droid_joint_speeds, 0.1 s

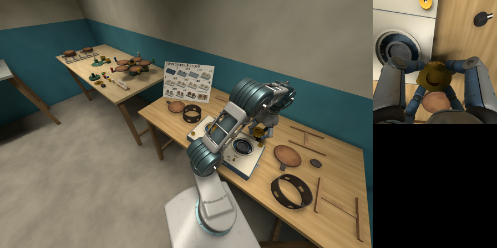R joints 4 73 27 89 -1 64 22, 331 -424 122, 1 -1 -100, -12 -99 1, 68, tips 0 -43 156, 43 0 157, 0 44 157, -44 0 157. Torso joints 596. Base. Head -19 48. Camera 15 137 716, 63 -22 -74, -32 -95 0

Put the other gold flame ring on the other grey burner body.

[-0.50, 0.57, -0.59, 0.93, 0.01, -0.35, -0.08, 0.67, 0.000, 0.000, 0.000, 0.000, 0.000, 0.000, 0.000, 0.000, 0.000, 0.000, 0.000, 0.000, 0.000, 0.000, 0.000, 0.00, 0.00, 0.00]
